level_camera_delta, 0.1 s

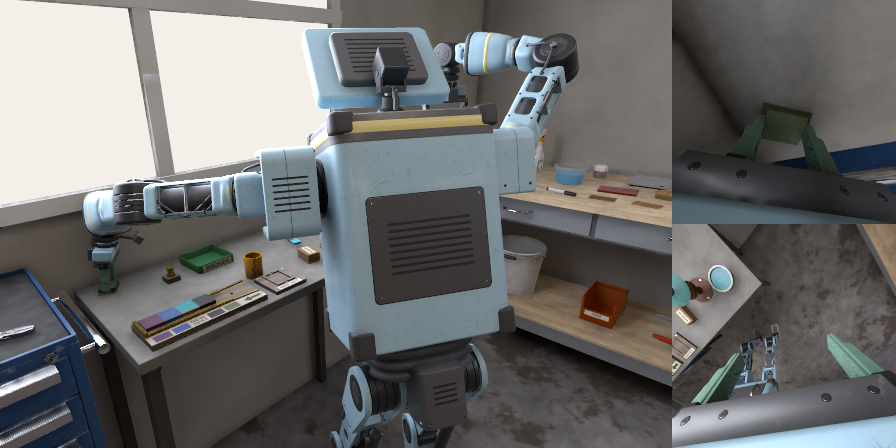R 333 169 1348, 0 100 0, 97 0 26, 110. L -680 563 1107, -13 99 -3, 26 1 -96, 49. Base. Camera 584, -1 34 94, 100 3 0

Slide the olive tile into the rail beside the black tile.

R500500500 L506484499500504500488 B500500500
